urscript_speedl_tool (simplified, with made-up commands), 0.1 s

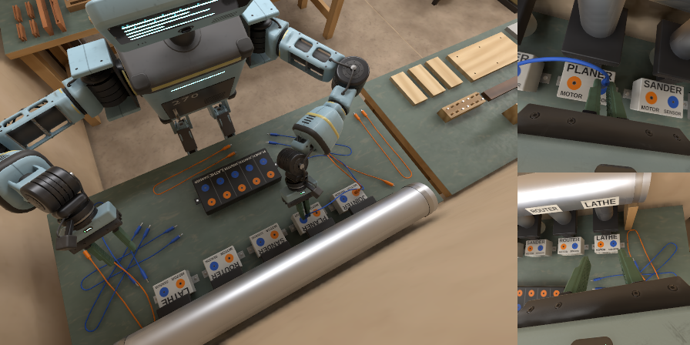R -321 645 58, 37 78 -50, -81 0 -59, 46. L 168 834 201, 28 78 -55, -89 1 -45, 11. Base. Camera 935, 2 92 39, 100 -2 0

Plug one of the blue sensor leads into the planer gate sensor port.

right: speedl(in_tool([0.000, 0.000, 0.000, 0.00, 0.00, 0.00]), a=5)
right: rq_move(148)
left: speedl(in_tool([-0.002, 0.000, 0.005, 0.00, 0.00, 0.00]), a=5)
left: rq_move(255)
set_base([0.000, 0.000, 0.00])
